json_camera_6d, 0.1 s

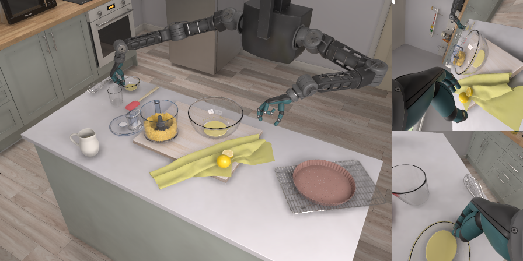R -444 -283 2170, 43 77 47, -90 41 15, 0, tips 15 40 124, 17 53 125, 4 50 125, -11 42 119. L 322 -44 1598, -29 94 18, 92 32 -22, 54, tips 14 -12 124, 24 -81 125, 6 -81 126, -10 -40 66. Base. Camera 1180, -2 -77 -63
{"right": {"position": [-0.444, -0.283, 2.170], "rotation": [0.080, 0.485, -0.871, -0.898, 0.414, 0.148], "gripper": 0.000, "thumb": [0.015, 0.040, 0.124], "index": [0.017, 0.053, 0.125], "middle": [0.004, 0.050, 0.125], "ring": [-0.011, 0.042, 0.119]}, "left": {"position": [0.322, -0.044, 1.598], "rotation": [0.266, -0.104, 0.958, 0.920, 0.324, -0.220], "gripper": 0.054, "thumb": [0.014, -0.012, 0.124], "index": [0.024, -0.081, 0.125], "middle": [0.006, -0.081, 0.126], "ring": [-0.010, -0.040, 0.066]}, "base": [0.000, 0.000, 0.000]}

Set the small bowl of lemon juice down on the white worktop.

{"right": {"position": [-0.444, -0.283, 2.169], "rotation": [0.079, 0.478, -0.875, -0.897, 0.417, 0.147], "gripper": 0.000, "thumb": [0.016, 0.061, 0.115], "index": [0.019, 0.040, 0.119], "middle": [0.005, 0.040, 0.119], "ring": [-0.011, 0.043, 0.119]}, "left": {"position": [0.322, -0.044, 1.598], "rotation": [0.266, -0.104, 0.958, 0.920, 0.324, -0.220], "gripper": 0.054, "thumb": [0.014, -0.012, 0.124], "index": [0.024, -0.081, 0.125], "middle": [0.006, -0.081, 0.126], "ring": [-0.010, -0.041, 0.066]}, "base": [0.000, 0.000, 0.000]}
